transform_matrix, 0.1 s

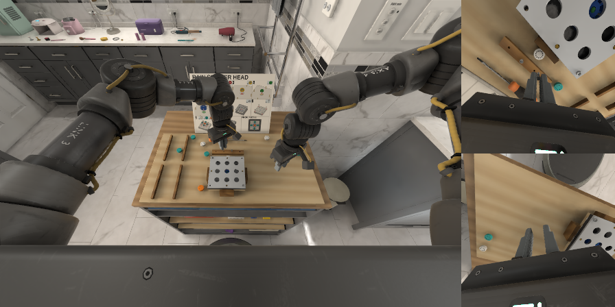R 426 -191 145, -1 0 -100, -54 84 0, 22. L 568 34 86, 0 0 -100, -53 85 0, 8. Base. Head 0 54. Camera 124 -1 648, 58 0 -81, 0 -100 0
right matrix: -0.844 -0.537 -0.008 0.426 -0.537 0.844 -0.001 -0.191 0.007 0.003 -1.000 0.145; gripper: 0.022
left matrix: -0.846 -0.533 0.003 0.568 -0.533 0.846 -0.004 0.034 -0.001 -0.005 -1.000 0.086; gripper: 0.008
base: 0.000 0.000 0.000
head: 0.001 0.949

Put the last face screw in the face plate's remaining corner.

right matrix: -0.844 -0.537 -0.007 0.455 -0.537 0.844 -0.002 -0.154 0.007 0.002 -1.000 0.140
left matrix: -0.846 -0.533 -0.002 0.527 -0.533 0.846 -0.004 0.045 0.004 -0.002 -1.000 0.120; gripper: 0.000
